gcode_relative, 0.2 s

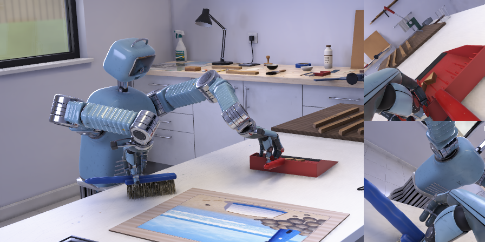R 455 -303 63, 4 1 -100, -83 55 -2, 75, tips 17 44 128, 25 135 127, 7 135 127, -11 135 122, -28 138 106. L 672 138 38, -1 0 -100, -8 -100 0, 0, tips 16 -79 124, 23 -95 126, 6 -93 125, -12 -89 120, -28 -92 106. Camera 1757 -1560 598, -64 74 -20, 76 65 -5

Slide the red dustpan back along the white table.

T1 G91 G1 X-0.1 Y0.1 Z18.4
T2 G91 G1 X0.5 Y0.7 Z0.0 A0.0 B-0.1 C-1.7 S0.0
